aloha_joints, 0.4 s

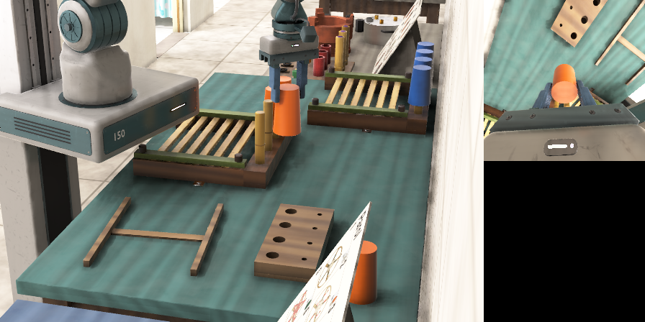R joints 6 22 32 123 -19 39 70, 437 151 1021, 0 0 -100, -52 -86 0, 47. Torso joints 601. Base. Camera 1192 -1211 1542, -49 78 -40, 84 54 0
[0.097, 0.389, 0.559, 2.147, -0.327, 0.686, 1.229, 0.43, 0.601, 0.000, 0.000, 0.000]

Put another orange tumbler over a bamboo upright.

[-0.015, 0.248, 0.632, 2.273, -0.230, 0.684, 1.356, 0.38, 0.601, 0.000, 0.000, 0.000]
